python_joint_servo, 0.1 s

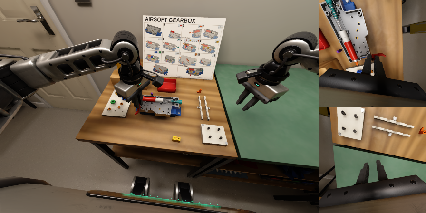R joints 92 62 -95 108 -90 86 -68, 421 -280 102, 0 0 -100, 91 42 0, 22. L joints 74 37 -75 114 -99 100 137, 384 119 100, 0 0 -100, -88 47 0, 10. Torso joints 373. Base. Head 6 52. Camera 115 8 439, 61 6 -79, 11 -99 0
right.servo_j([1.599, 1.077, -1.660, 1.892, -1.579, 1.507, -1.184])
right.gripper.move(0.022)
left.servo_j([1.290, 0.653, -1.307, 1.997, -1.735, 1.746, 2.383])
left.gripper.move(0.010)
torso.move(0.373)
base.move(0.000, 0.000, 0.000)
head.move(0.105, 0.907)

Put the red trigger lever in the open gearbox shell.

right.servo_j([1.600, 1.077, -1.659, 1.893, -1.579, 1.507, -1.183])
left.servo_j([1.281, 0.567, -1.336, 1.887, -1.778, 1.719, 2.325])
left.gripper.move(0.007)
